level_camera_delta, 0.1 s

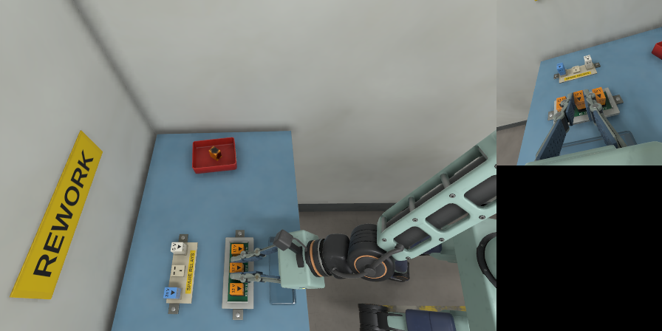R -49 600 83, -79 61 0, 1 0 100, 20. Base. Camera 669, -5 87 50, 100 5 0

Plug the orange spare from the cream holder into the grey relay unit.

R498511501500500498490 B500500500
